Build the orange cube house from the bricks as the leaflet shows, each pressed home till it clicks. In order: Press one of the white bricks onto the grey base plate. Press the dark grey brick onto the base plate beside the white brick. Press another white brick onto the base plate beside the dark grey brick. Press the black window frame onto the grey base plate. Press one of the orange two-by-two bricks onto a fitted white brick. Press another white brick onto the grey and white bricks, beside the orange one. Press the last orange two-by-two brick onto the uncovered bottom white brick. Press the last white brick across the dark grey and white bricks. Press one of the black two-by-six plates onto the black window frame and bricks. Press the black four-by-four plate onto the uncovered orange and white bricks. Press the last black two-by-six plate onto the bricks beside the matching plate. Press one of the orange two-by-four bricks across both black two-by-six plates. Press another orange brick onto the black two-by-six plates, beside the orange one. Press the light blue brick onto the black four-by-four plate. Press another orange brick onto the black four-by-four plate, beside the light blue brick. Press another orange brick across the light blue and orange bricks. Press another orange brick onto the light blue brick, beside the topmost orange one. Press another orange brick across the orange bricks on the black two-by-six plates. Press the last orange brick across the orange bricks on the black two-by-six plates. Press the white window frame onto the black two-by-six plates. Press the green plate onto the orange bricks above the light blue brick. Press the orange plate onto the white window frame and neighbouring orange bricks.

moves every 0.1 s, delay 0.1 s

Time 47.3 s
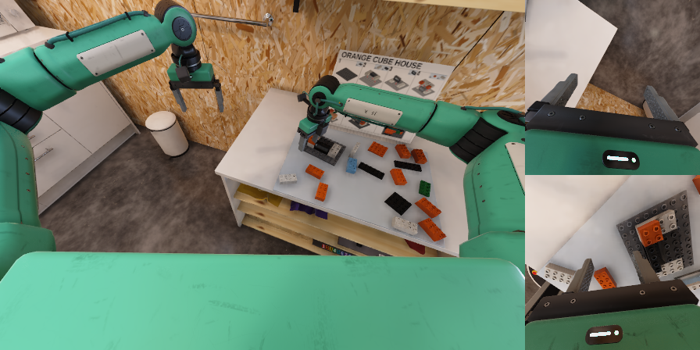C555 R541624367500600501585499553066e620564317 L451586374500600499400500500110e379544317

R467508451500526500500
R469510453500525500500
R476512463499520500500
R485511476499513500500
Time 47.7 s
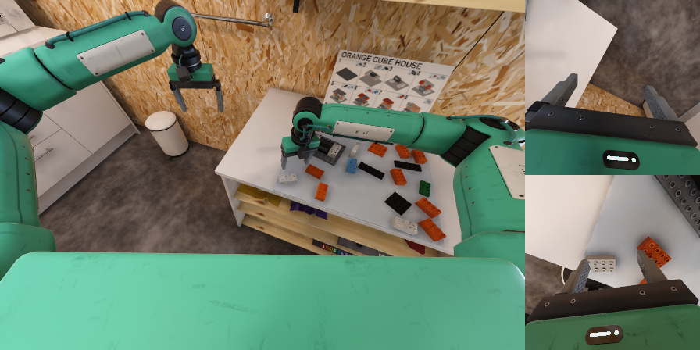C555 R528628346501600501598499518078e615569319 L451586374500600499400500500110e379544317

R492507487499506501500
R498501496500502501500
hold
hold
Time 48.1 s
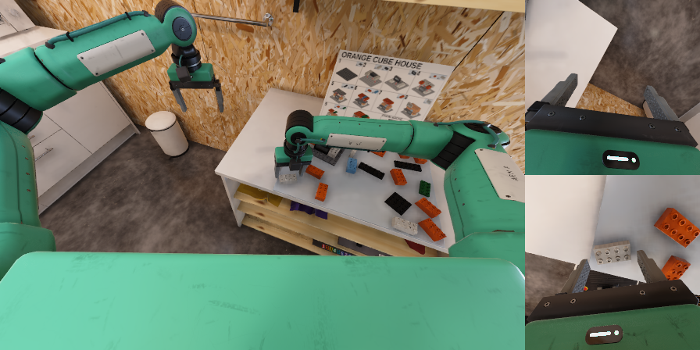C555 R524631342500600501600500509078e614571320 L451587374500600499400500500110e379544317

R501511500
R501522500500500499500
R500518499
R500507499
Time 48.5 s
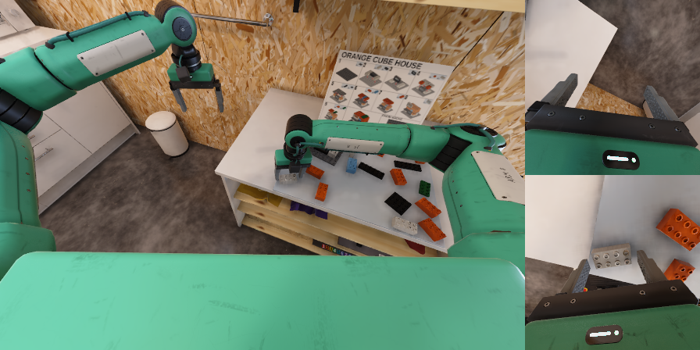C555 R525637342501600500600499509078e614574319 L451587374500600499400500500110e379544317

R500502499
hold
hold
R500499499500500500460
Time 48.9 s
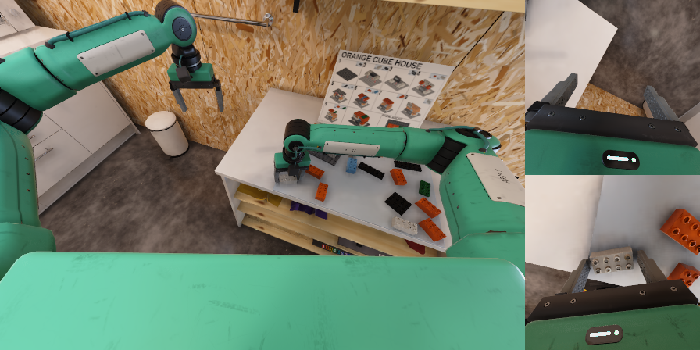C555 R525638342501600500600499509078e614575319 L451587374500600499400500500110e379544317

R500499499500500500460
R501499499500500500460
R501499499500500500490
R500499499500500500490
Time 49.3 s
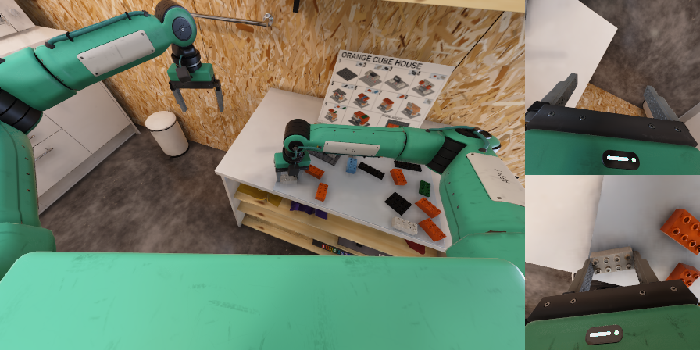C555 R525638342501600500600499509063e614575319 L451587374500600499400500500110e379544317

R500499499500500500490
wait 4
R500487499
R502475502
R511473513500505500500
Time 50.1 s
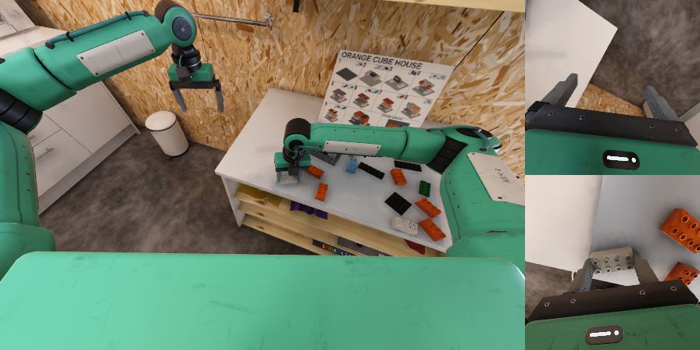C555 R525634342501600500600499509063e614572319 L451587374500600499400500500110e379544317

R521477525500511500500e511485496
R528484536500515500500e513488494
R532489541500517500500e511492494
R533492543500518500500e507494496
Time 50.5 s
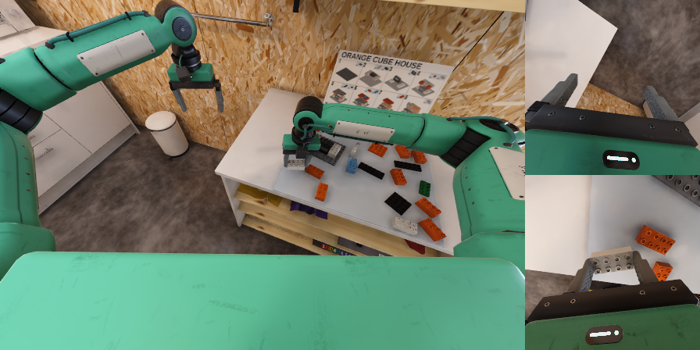C555 R535626355501600500600499491063e619567317 L451587374500600499400500500110e379544317

R534492544501518500500
R534493543501518499500
R534494543501518499500
R533497543501518500500
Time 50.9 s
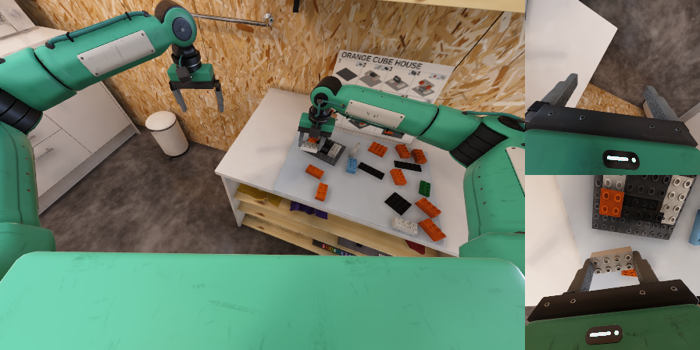C555 R550623375501600499593498464063e621565316 L451587374500600499400500500110e379544317

R532500542501517500500
R525505532501513499500
R516509520501509499500
R507507509
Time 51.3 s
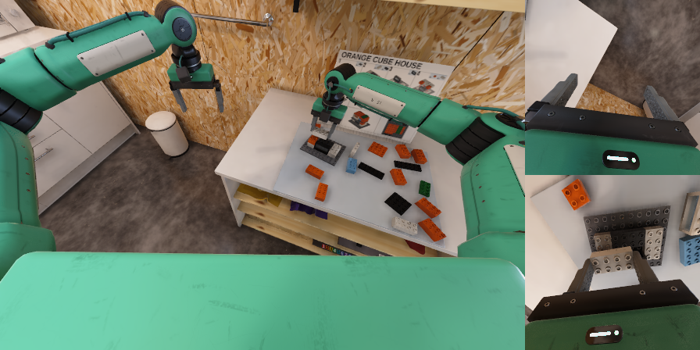C555 R562624391501600499582498443063e619565318 L451587374500600499400500500110e379544317

R501501502500501500500
hold
hold
hold
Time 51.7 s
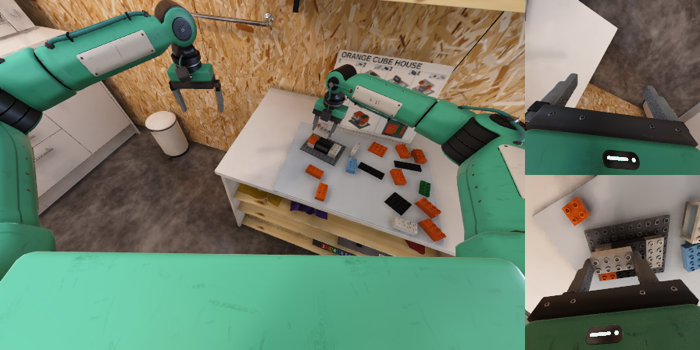C555 R563625392501600499581498441063e618566318 L451587374500600499400500500110e379544317

hold
R500507498
R499514498
R498513497
R498507496
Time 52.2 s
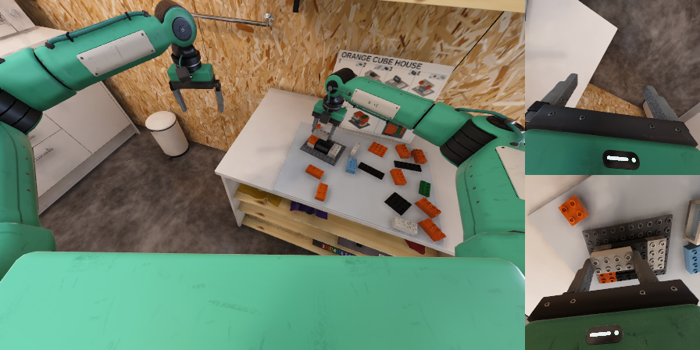C555 R563630392502600499581498441063e618568318 L451587374500600499400500500110e379544317

hold
R501500498
R500500499
R498500500
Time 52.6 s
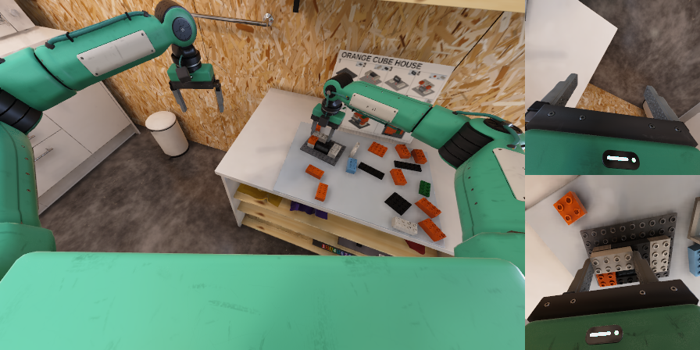C555 R563631391501600499581498441063e618568317 L451587374500600499400500500110e379544317

R499500500
R500500500
R501502499
R501505499
R501508499
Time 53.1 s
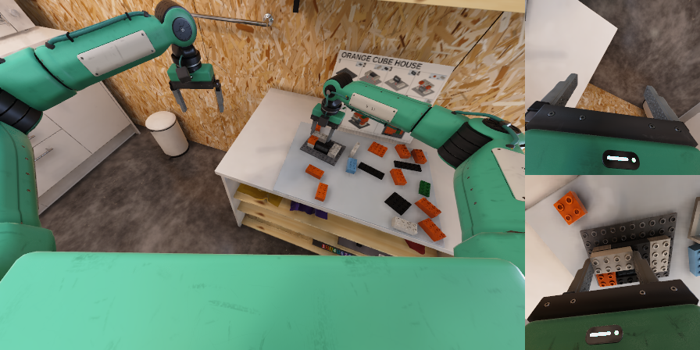C555 R562631391501600499581499441063e618569318 L451587374500600499400500500110e379544317

R501512499
R501515499
R501516499
hold
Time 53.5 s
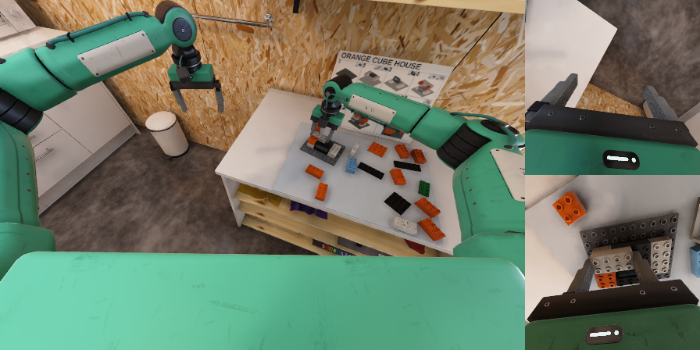C555 R563632392501600500581499441063e618569319 L451587375500600499400500500110e379544318

hold
R501508499
R500502499500500500513
R500501499
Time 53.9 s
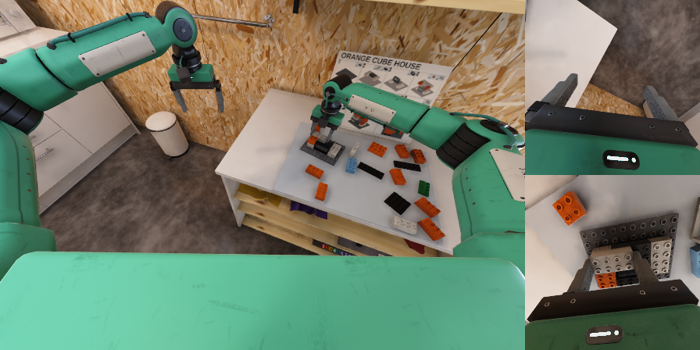C555 R562632392501600500581499441063e618569318 L451587375500600499400500500110e379544318

R500500499
hold
hold
hold
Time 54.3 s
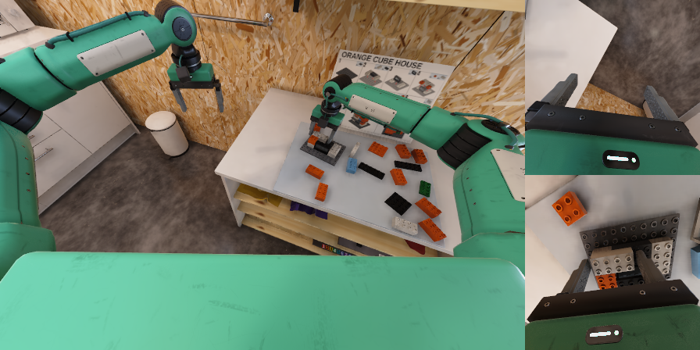C555 R562632391501600500581499441076e618569317 L451587374500600499400500500110e379544317

hold
R500489499
R500479501500498500500
R501481515500492500500
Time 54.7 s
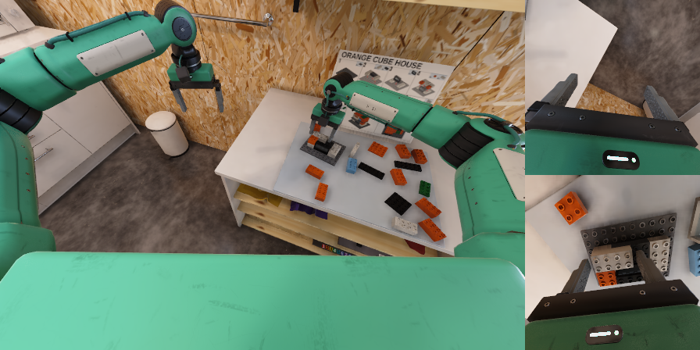C555 R562628392501600500582499442076e618567318 L451587374500600499400500500110e379544317

R503490531500486500485
R504501541500483500500
R505511543500482500473
R504513534500484500500
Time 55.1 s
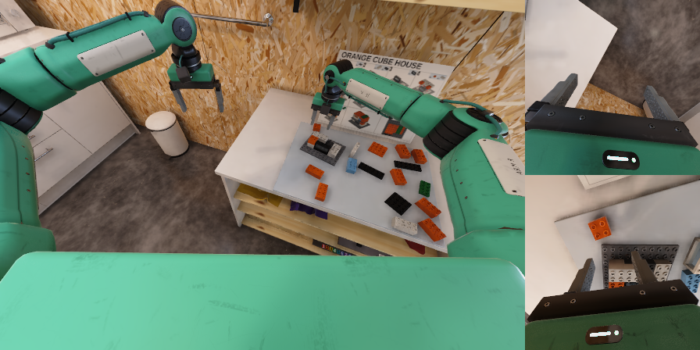C555 R564628408501600499593499464045e605566325 L451587374500600499400500500110e379544317

R503511522501489500500
R502506510
R501502502501499499500
hold
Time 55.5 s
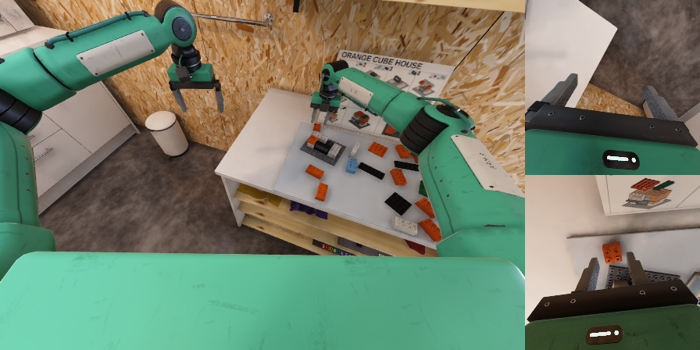C555 R565631414501600499596499473046e598567328 L451587374500600499400500500110e379544317

hold
R500510499
R500521499
R500518499
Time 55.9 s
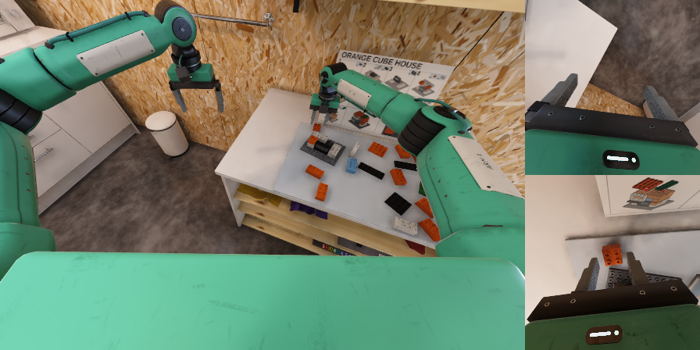C555 R565636414501600499596498473046e597570328 L451587374500600499400500500110e379544317

R501507499
hold
R500499498
hold
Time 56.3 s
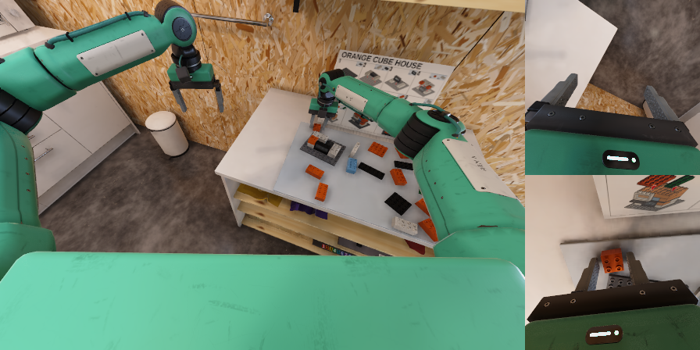C555 R565638414501600499596498473046e597571328 L451587374500600499400500500110e379544317

R500499499500500501460
R500499499500500501460
R500499499500500500462
hold
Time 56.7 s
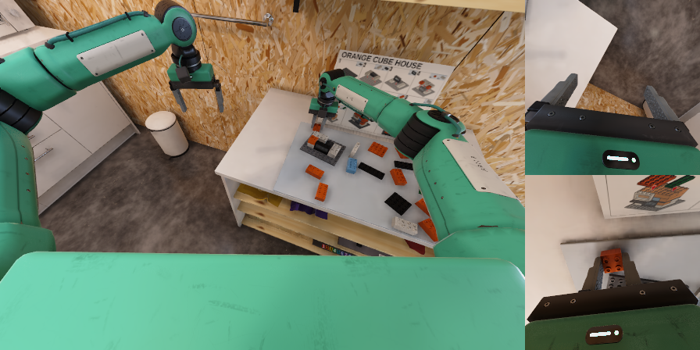C555 R565638415501600499596499473031e597571328 L451587374500600499400500500110e379544317

hold
hold
R501486498
R501474496501498500500
R504470483501488500500
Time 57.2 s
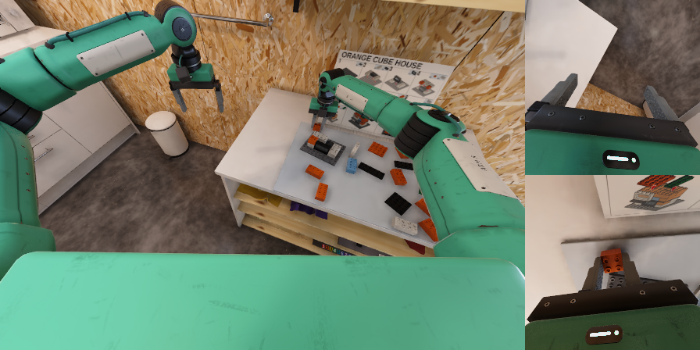C555 R565634414501600500596499474031e599568327 L451587374500600499400500500110e379544317

R507472468500476500500
R510477459499468500500
R510483456499464500500
R510491455499463500500
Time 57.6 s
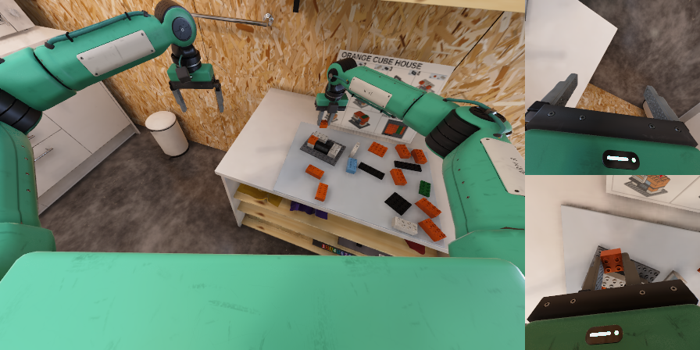C555 R568624401501600501599499512031e617564319 L451587374500600499400500500110e379544317

R510498454499462500500e533497476
R510501454499462500500e530497476
R510502456499464500500
R507507465499472500500
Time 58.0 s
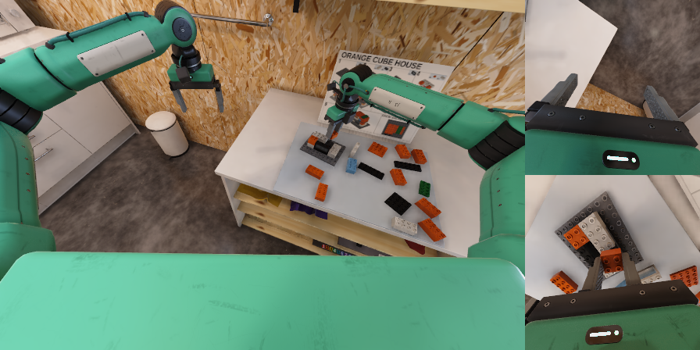C555 R572623381501600501577499564031e632562307 L451587374500600499400500500110e379544317

R505510476499481500500
R502506487499490500500
hold
R500499499500499500500
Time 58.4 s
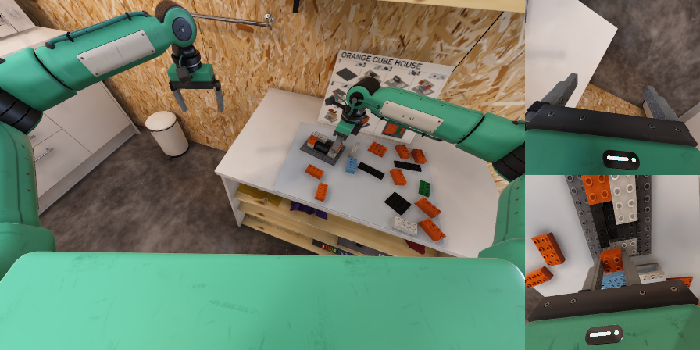C555 R574626373501600500559500581031e635563303 L451587374500600499400500500110e379544317

hold
hold
R500507499
R500514500
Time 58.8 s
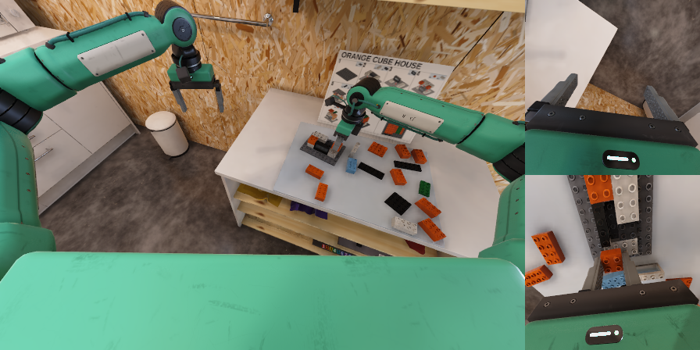C555 R574626373501600500558500581031e636564303 L451587374500600499400500500110e379544317

R499512501
R497507501
R498503501
hold
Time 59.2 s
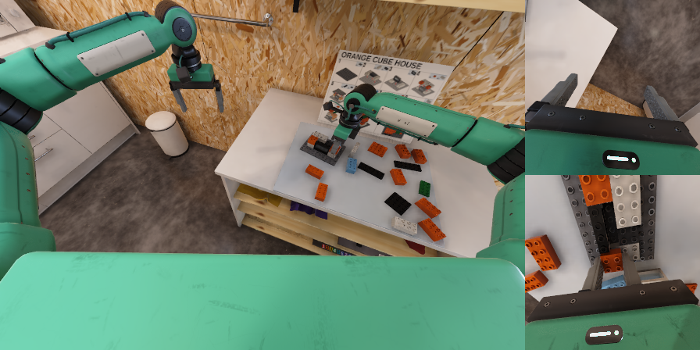C555 R574631373501600500558500581031e635566304 L451587374500600499400500500110e379544317

R500500499
R499501497
hold
R500501499
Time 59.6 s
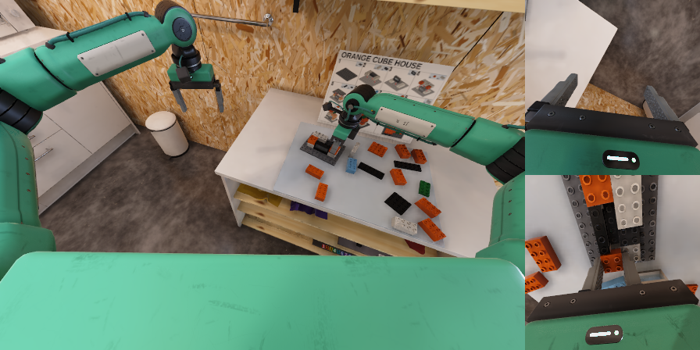C555 R574631373501600500559499581031e635566304 L451587374500600499400500500110e379544317

R500503499
R500505499
R501508498
R501511498
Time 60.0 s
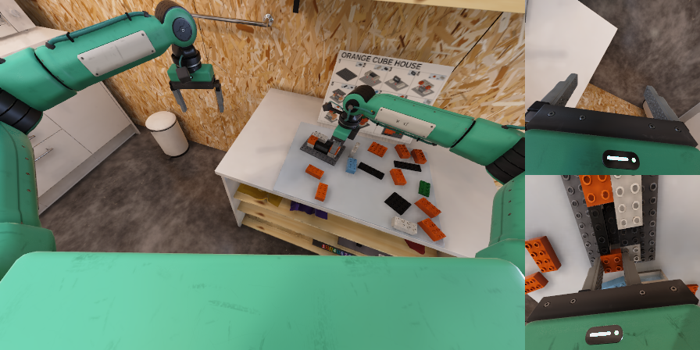C555 R574632374501600500559499581031e635566304 L451587374500600499400500500110e379544318

R501509498
hold
hold
R501505498
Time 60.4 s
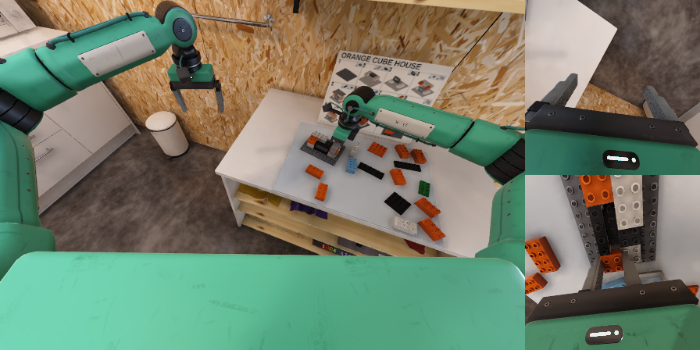C555 R574632374501600500558499581031e635566304 L451587375500600499400500500110e379544318

R500501499500500500513
hold
R500500499
hold
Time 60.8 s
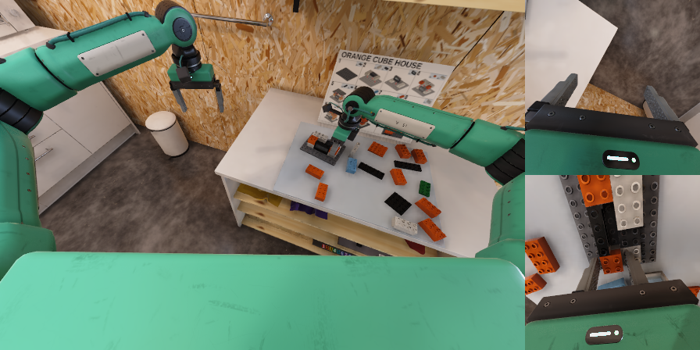C555 R574633373501600500559500581044e635566304 L451587374500600499400500500110e379544317

hold
hold
R500499499
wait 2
R500489499
R501479496
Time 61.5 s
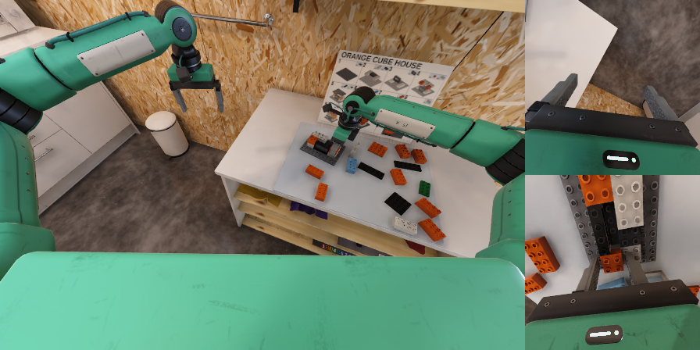C555 R574632373501600500558500581044e635566304 L451587374500600499400500500110e379544317

R508478481500499500500
R517483465500498500500
R524491452500497500500
R527499446500496500500e530494456
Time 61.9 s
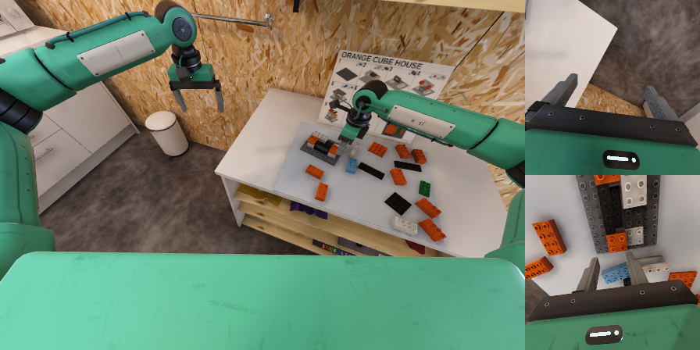C555 R579624363501600501557499582044e645562292 L451587374500600499400500500110e379544317

R528503444499496500500e529493452
R527503444499496500503
R526503445499496500500
R527502444499496500500
